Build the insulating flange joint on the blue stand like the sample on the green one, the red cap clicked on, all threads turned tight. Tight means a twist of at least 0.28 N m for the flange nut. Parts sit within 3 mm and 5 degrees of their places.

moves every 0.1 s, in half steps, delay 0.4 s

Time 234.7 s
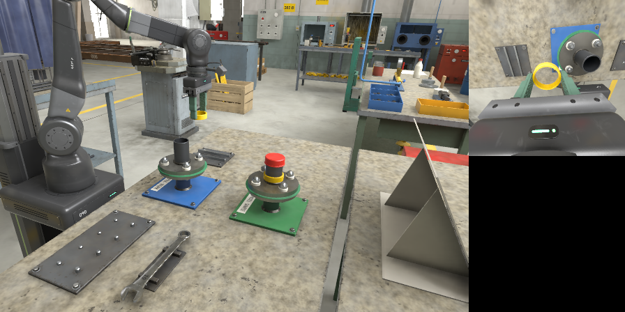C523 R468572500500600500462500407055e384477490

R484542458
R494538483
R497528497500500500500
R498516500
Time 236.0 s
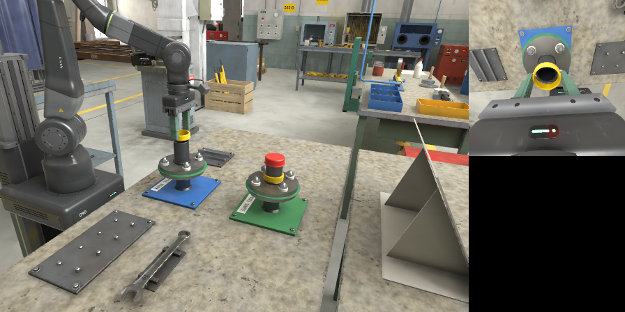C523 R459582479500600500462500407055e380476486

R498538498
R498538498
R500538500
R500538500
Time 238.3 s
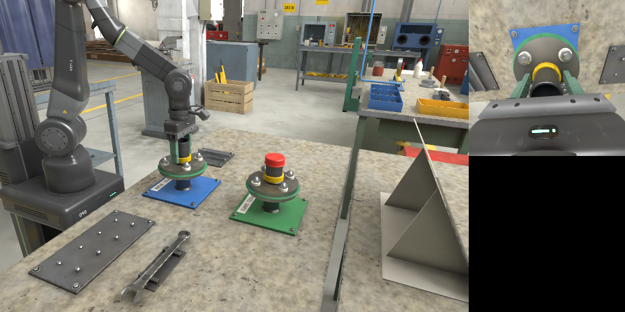C523 R460601478500600500462500407066e393478487

R502434502
R514434507
R533442519
R561458535
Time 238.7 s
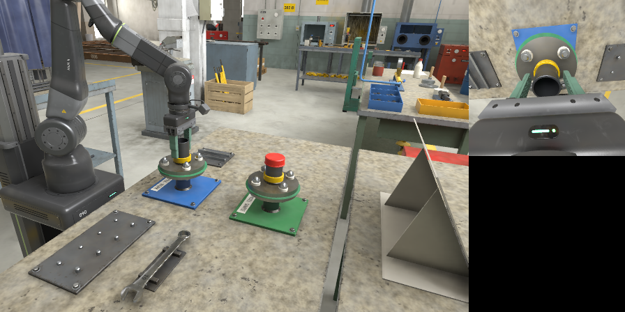C523 R460593479500600500462500407066e386477486

R582478547
R592498553
R592512555
R589524556
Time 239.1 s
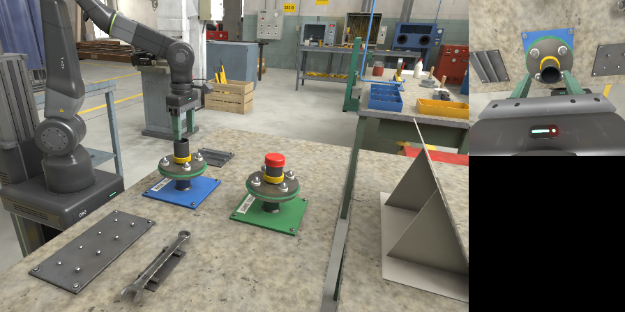C523 R465579482500600500462500407066e386477487

R587532556
R586536554
R584538555
R584540555
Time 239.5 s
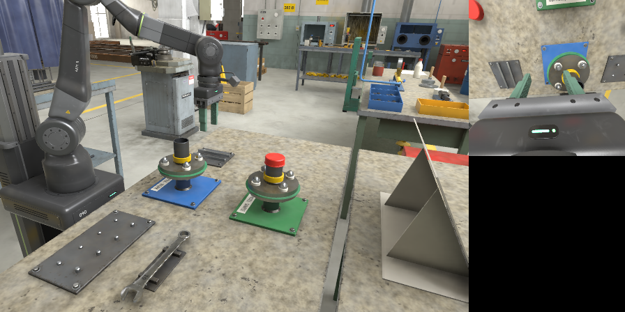C523 R485579493499600500462499407066e404482493

R582542553
R581544551
R581546551
R579548552
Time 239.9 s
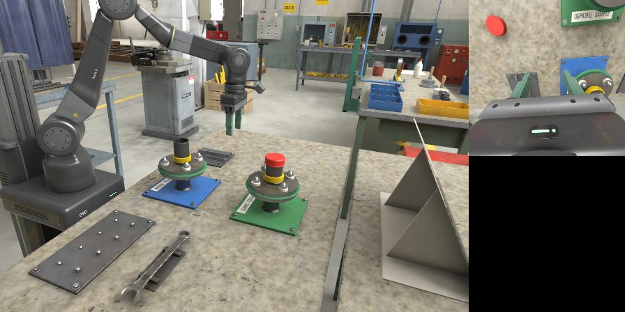C523 R505588506499600500462499407066e423493500

R577552548
R572560545
R560564540
R539562526
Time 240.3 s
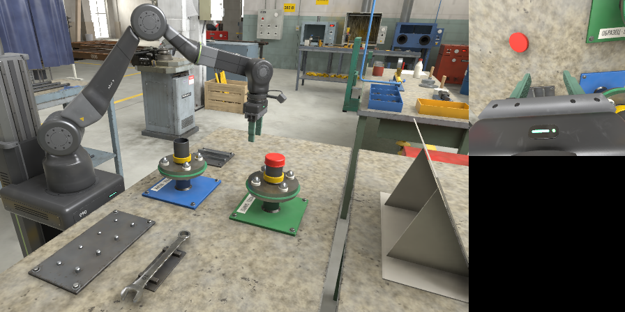C523 R524598517499600500462499407066e440509508

R519550512
R505534503
R500520498
R498510498
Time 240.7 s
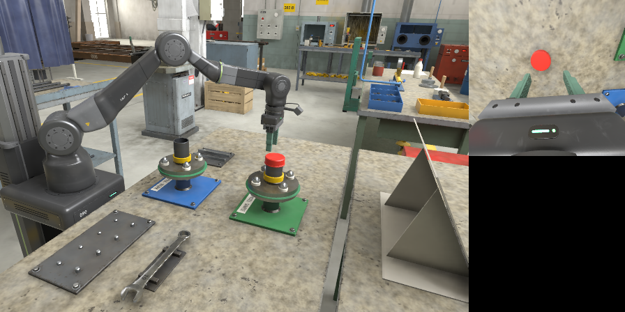C523 R539612527499600500462499407066e453526514

R498504498
hold
R498498498
hold
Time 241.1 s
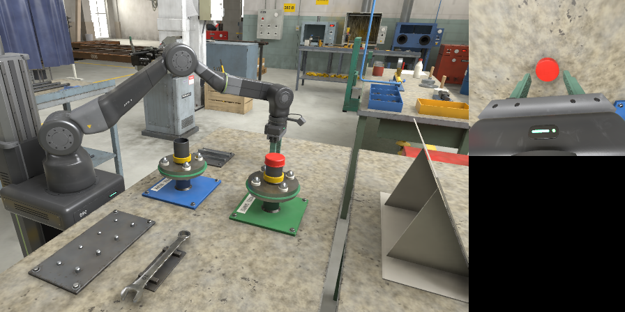C523 R541619528500600500462500407066e455529515

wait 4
R498496498
hold
hold
hold
R498516498
R498532498
R498532498
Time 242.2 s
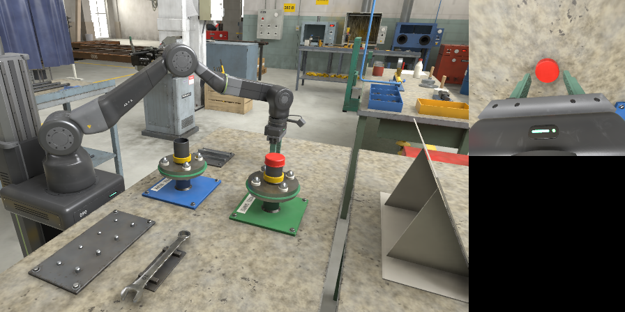C523 R541620528500600500462500407066e455529515

R498522498
R496510499
hold
hold
R498496498500498500460
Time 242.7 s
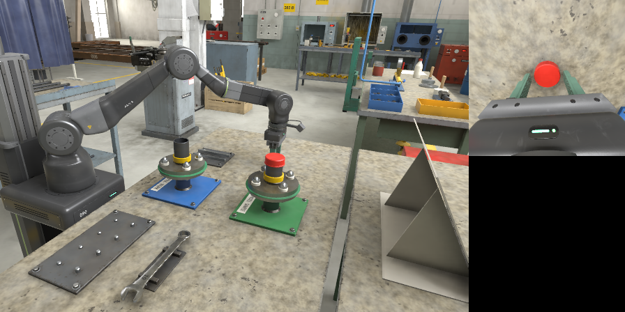C523 R541626528500600500462500407066e456532515

R498498498500500500460
R498498498500500500460
hold
R498498500500500498460
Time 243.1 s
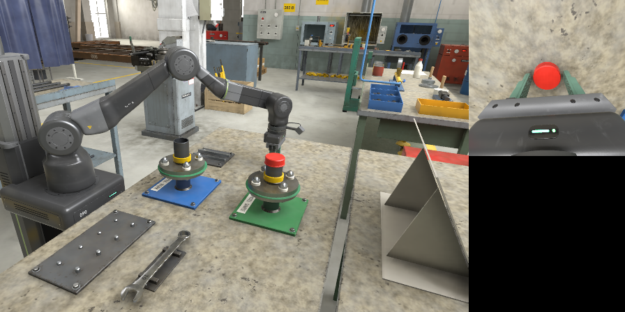C523 R541627528500600500463500407066e456532515

R498498500500500498490
R498498498500500500490
R498498498500500500490
hold
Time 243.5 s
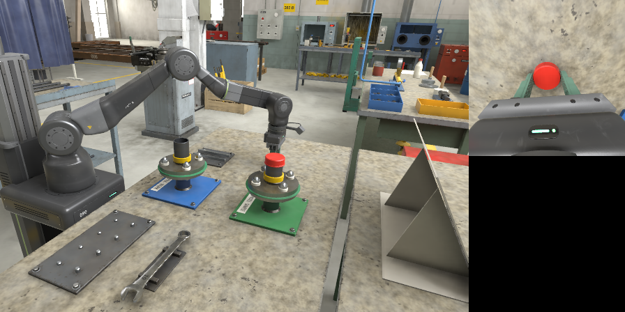C523 R541627528500600500463500407055e456532515

hold
hold
hold
R495472497
R490444494
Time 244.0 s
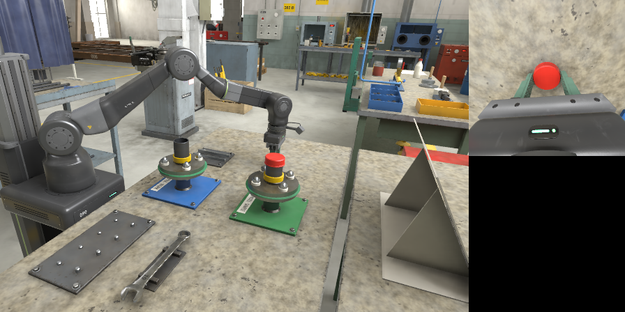C523 R541627528500600500463500407055e456532515

R469424480
R449420466
R435420457
R426428453
R421434452500500502500
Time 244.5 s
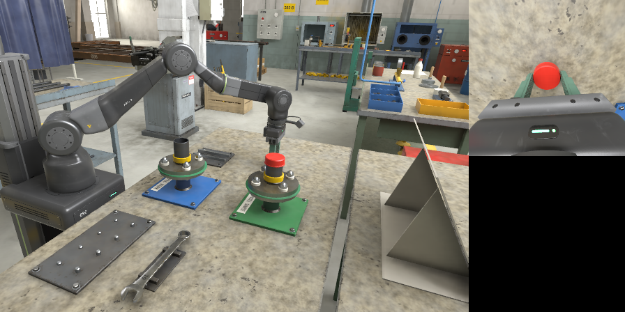C523 R538617526500600500463500407055e452524514

R419438451
R419440451
R419440449
R419440449
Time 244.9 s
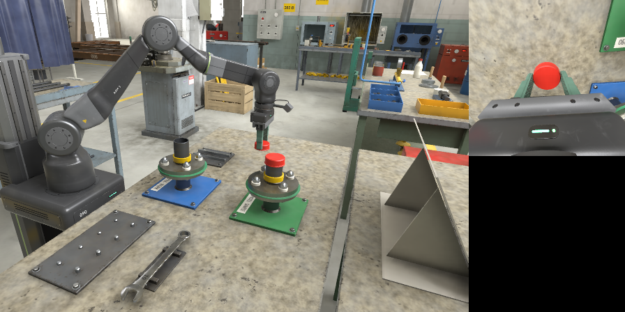C523 R522601516500600500463500407055e438505506

R419440449
R419440449
R419442449
R417448449
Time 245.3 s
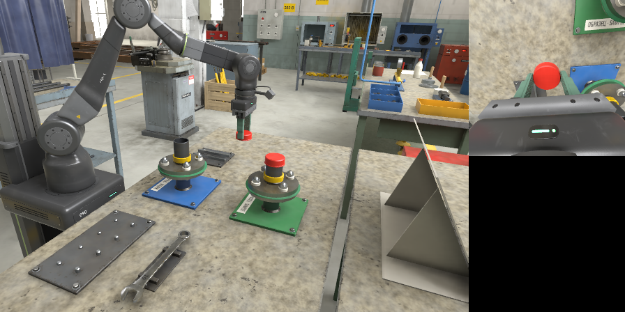C523 R505588505500600500463500407055e420491499

R412454448
R410462447
R408476445
R412502448
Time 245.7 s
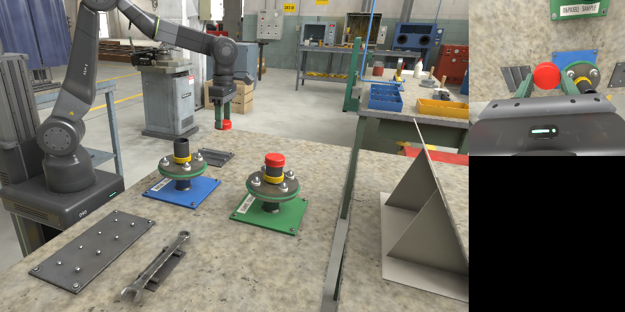C523 R487576494500600500463500407055e401481492

R422524454
R448538469
R474540485
R491532496
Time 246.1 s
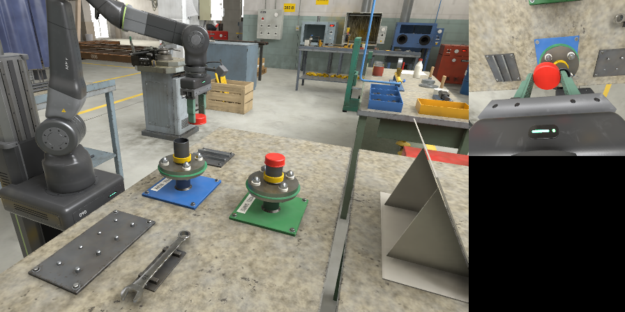C523 R467571483500600500463500407055e382476486

R498520498500498500500
R500512498
R500506500
hold
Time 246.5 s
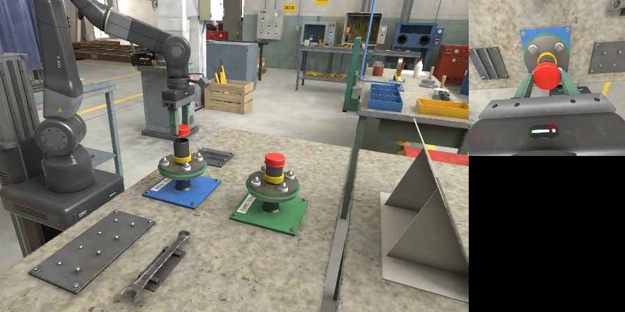C523 R459579479500600500463500407055e379476485

hold
hold
hold
hold
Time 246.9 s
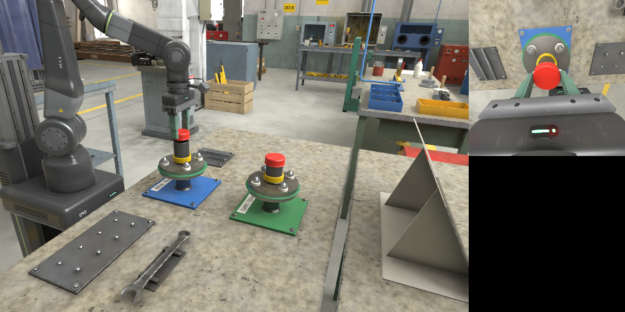C523 R459581479500600500464500407055e380476486

R500500500
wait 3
R500514498
R500528498500502500500
R500530500
R500524500
R500516500
R500510498
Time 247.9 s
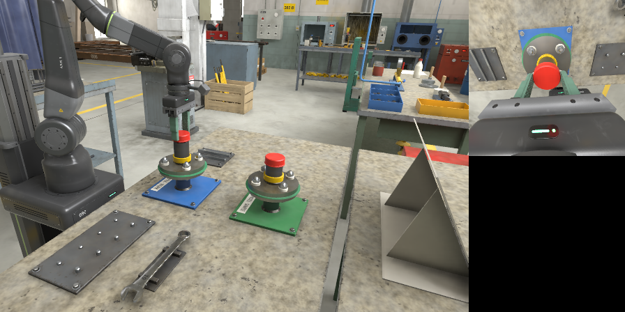C523 R460584478500600500463500407055e382476486

R500512498
R500514498
R500516498
R500518498
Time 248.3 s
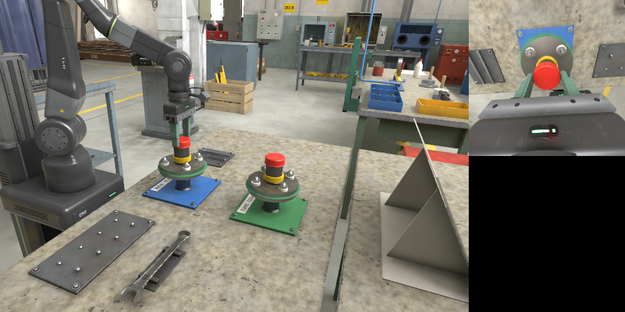C523 R460588479500600500463500407055e384476486

hold
R500518498500500500500
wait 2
R500512498
R500506498
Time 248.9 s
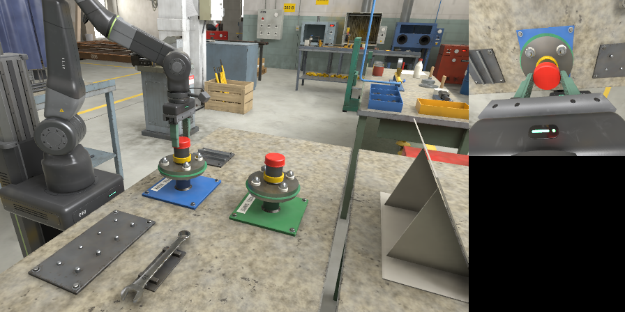C523 R460588479501600500463500407055e384477486

R500500498
R500496498
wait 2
R500500498
hold
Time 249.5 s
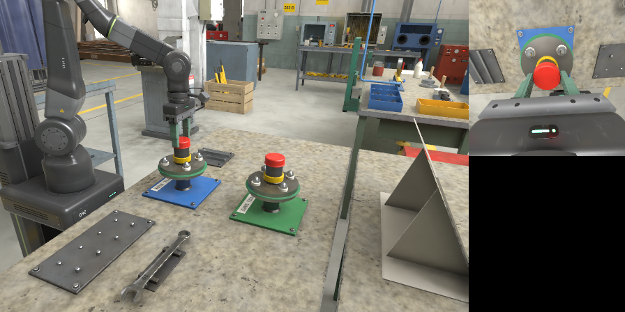C523 R460588479500600500463500407055e384477486

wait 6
R500500498500500500511
hold
hold
hold
hold
hold
R498492500
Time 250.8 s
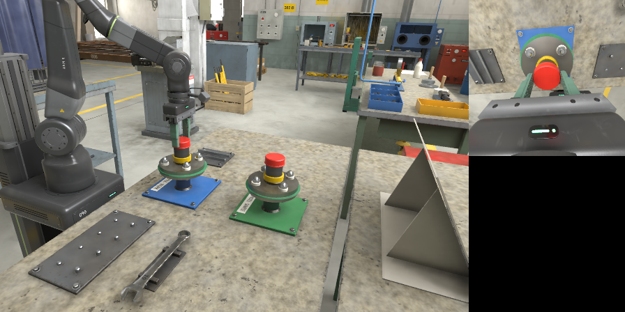C523 R460588479500600500463500407059e384477486

R496468501
R492440500
R482414500
R467402501
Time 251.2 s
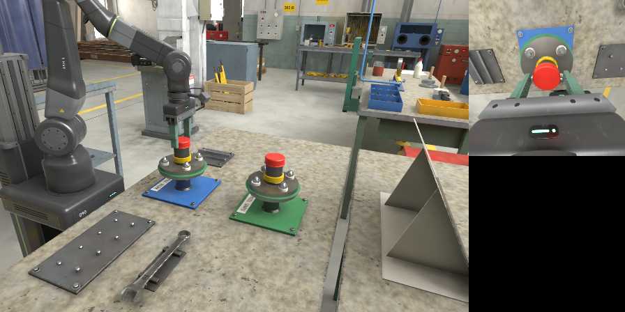C523 R460587478500600500463500407066e384476486

R453404502
R443418503
R441452503
R447484502
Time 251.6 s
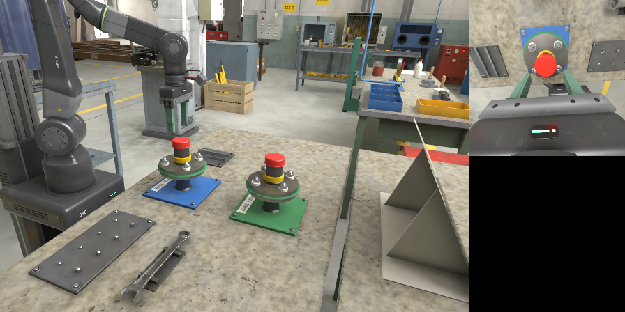C523 R456570479500600500463500407066e371475484

R463504500
R480512501
R494514499
R500510500
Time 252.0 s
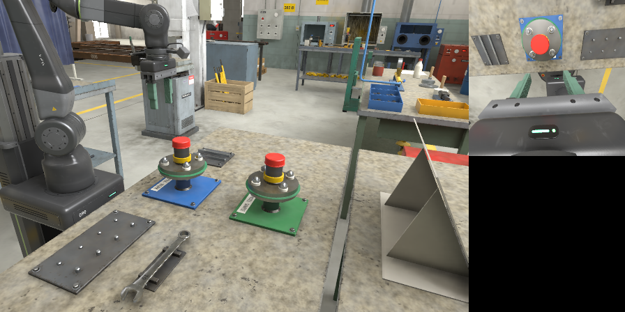C523 R444559479501600500463500407066e354476482

hold
hold
hold
hold
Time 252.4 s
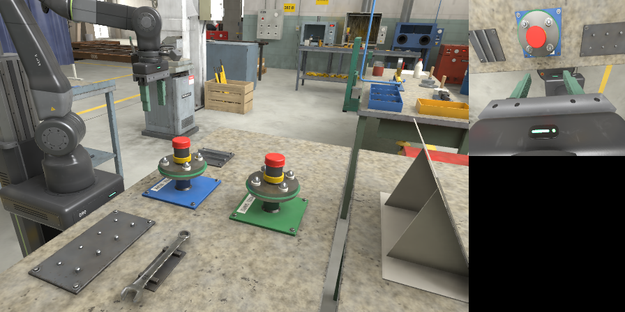C523 R441561480500600500463500407066e352476482

hold
hold
hold
hold
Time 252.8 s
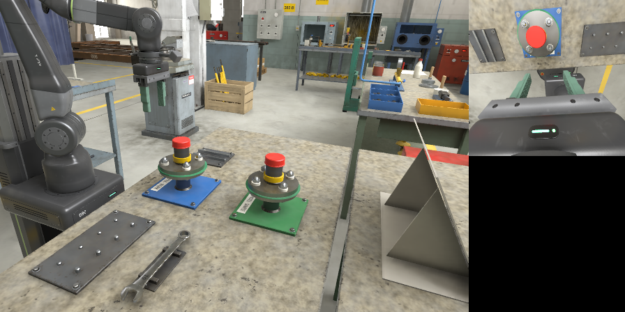C523 R441561480500600500463500407066e352476482

hold
hold
hold
hold
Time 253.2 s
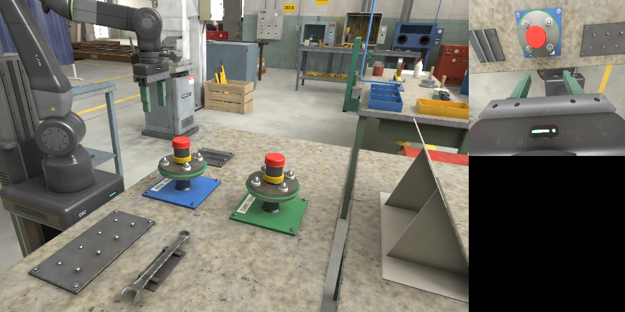C523 R441561480500600500463500407066e352476482

done
